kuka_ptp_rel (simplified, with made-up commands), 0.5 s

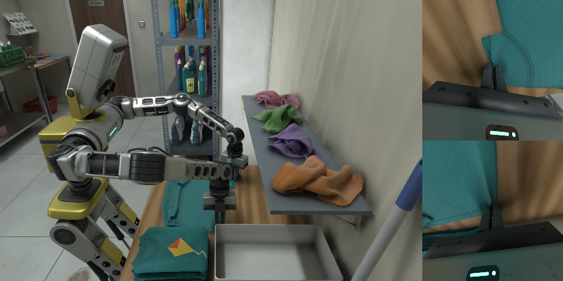R joints 103 25 -125 82 -81 72 -39, 508 -192 846, 1 -20 -98, 100 2 1, 4. L joints 94 11 -119 53 -69 71 -84, 576 105 845, 1 -1 -100, -85 52 -1, 5. Torso joints 372. Base. Camera 497 -945 1559, -2 89 -45, 100 2 -1

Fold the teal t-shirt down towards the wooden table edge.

R: PTP_REL {A1 1.51, A2 0.93, A3 -0.25, A4 2.86, A5 -1.38, A6 -0.56, A7 2.18}
R: GRIP(6.7)
L: PTP_REL {A1 3.32, A2 2.31, A3 -0.29, A4 6.00, A5 -0.92, A6 -0.87, A7 5.31}
L: GRIP(6.8)
